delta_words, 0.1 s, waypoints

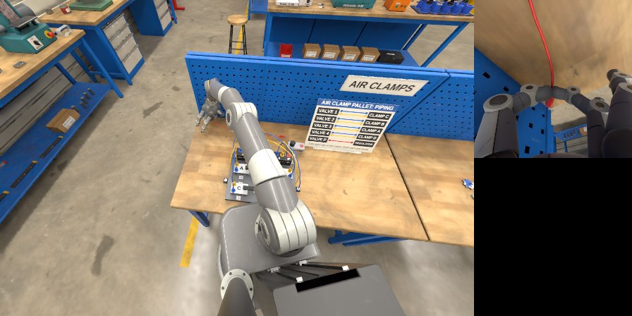R -181 844 823, -19 98 10, -68 -6 -73, 0, tips 0 -13 158, 30 100 174, 0 6 161, -30 92 177. Base. Camera 891, 0 85 52, 100 0 0

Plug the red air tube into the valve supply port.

R up 5 tipaway 0 open 1t500513492i500491504m500479485r500499500 B500500500
